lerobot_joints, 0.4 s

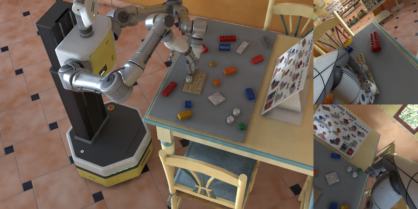R joints 109 45 -60 93 -99 99 -109, 562 -2 324, 0 0 -100, 100 0 0, 104, tips 9 -10 133, 25 112 135, 7 113 135, -11 113 131. L joints 38 64 -25 127 96 -76 -22, 517 223 37, 1 0 -100, -14 99 0, 14, tips 15 -30 134, 17 -71 135, 7 -49 68, -11 -46 60. Torso joints 560. Base. Camera 1070 -1174 1608, -31 55 -78, 91 41 -7
{"right_j1.pos": 109.4, "right_j2.pos": 44.8, "right_j3.pos": -60.3, "right_j4.pos": 93.3, "right_j5.pos": -99.4, "right_j6.pos": 99.0, "right_j7.pos": -109.5, "right_grip.pos": 100, "right_thumb_x.pos": 8.8, "right_thumb_y.pos": -9.9, "right_thumb_z.pos": 133.1, "right_index_x.pos": 24.9, "right_index_y.pos": 112.2, "right_index_z.pos": 134.9, "right_middle_x.pos": 6.5, "right_middle_y.pos": 112.7, "right_middle_z.pos": 135.3, "right_ring_x.pos": -11.4, "right_ring_y.pos": 113.1, "right_ring_z.pos": 131.3, "left_j1.pos": 37.8, "left_j2.pos": 64.3, "left_j3.pos": -25.0, "left_j4.pos": 126.8, "left_j5.pos": 96.4, "left_j6.pos": -75.8, "left_j7.pos": -21.8, "left_grip.pos": 13, "left_thumb_x.pos": 15.2, "left_thumb_y.pos": -29.7, "left_thumb_z.pos": 133.6, "left_index_x.pos": 16.9, "left_index_y.pos": -70.8, "left_index_z.pos": 135.0, "left_middle_x.pos": 7.4, "left_middle_y.pos": -48.5, "left_middle_z.pos": 67.8, "left_ring_x.pos": -11.1, "left_ring_y.pos": -46.3, "left_ring_z.pos": 60.3, "t1.pos": 560.5, "forward.pos": 0.0, "left.pos": 0.0, "turn_left.pos": 0.0}

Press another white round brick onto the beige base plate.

{"right_j1.pos": 109.4, "right_j2.pos": 44.9, "right_j3.pos": -60.2, "right_j4.pos": 93.4, "right_j5.pos": -99.4, "right_j6.pos": 99.1, "right_j7.pos": -109.4, "right_grip.pos": 100, "right_thumb_x.pos": 8.8, "right_thumb_y.pos": -9.9, "right_thumb_z.pos": 133.1, "right_index_x.pos": 24.9, "right_index_y.pos": 112.2, "right_index_z.pos": 134.9, "right_middle_x.pos": 6.5, "right_middle_y.pos": 112.7, "right_middle_z.pos": 135.4, "right_ring_x.pos": -11.4, "right_ring_y.pos": 113.0, "right_ring_z.pos": 131.4, "left_j1.pos": 38.0, "left_j2.pos": 64.4, "left_j3.pos": -25.0, "left_j4.pos": 126.9, "left_j5.pos": 96.6, "left_j6.pos": -75.9, "left_j7.pos": -21.6, "left_grip.pos": 16, "left_thumb_x.pos": 14.8, "left_thumb_y.pos": -27.4, "left_thumb_z.pos": 133.0, "left_index_x.pos": 16.4, "left_index_y.pos": -72.7, "left_index_z.pos": 134.4, "left_middle_x.pos": 7.4, "left_middle_y.pos": -47.8, "left_middle_z.pos": 68.4, "left_ring_x.pos": -11.1, "left_ring_y.pos": -45.5, "left_ring_z.pos": 61.0, "t1.pos": 560.6, "forward.pos": 0.2, "left.pos": -0.1, "turn_left.pos": 0.0}
